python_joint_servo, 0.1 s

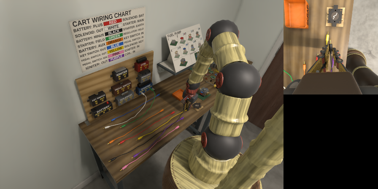R joints 55 17 48 93 -24 10 63, 321 -454 959, 6 -21 -98, -99 9 -8, 11. Torso joints 401. Camera 45 434 1833, 47 -59 -65, -78 -63 1
arm.servo_j([0.965, 0.305, 0.836, 1.626, -0.414, 0.177, 1.102])
arm.gripper.move(0.011)
torso.move(0.401)

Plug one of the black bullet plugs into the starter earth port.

arm.servo_j([0.894, 0.384, 0.680, 1.678, -0.253, 0.194, 0.790])
arm.gripper.move(0.000)
